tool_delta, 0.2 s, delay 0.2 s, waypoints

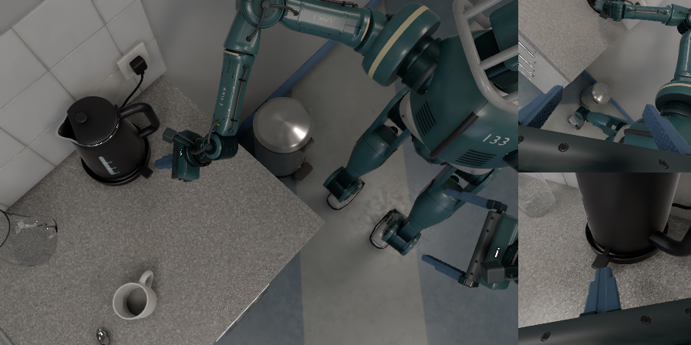R -248 1034 344, -77 64 1, 0 -1 100, 0. L 310 747 135, -57 66 49, 27 -41 87, 110. Camera 1114, 0 95 30, 100 0 0

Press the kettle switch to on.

R502490508497500503500 L501501500
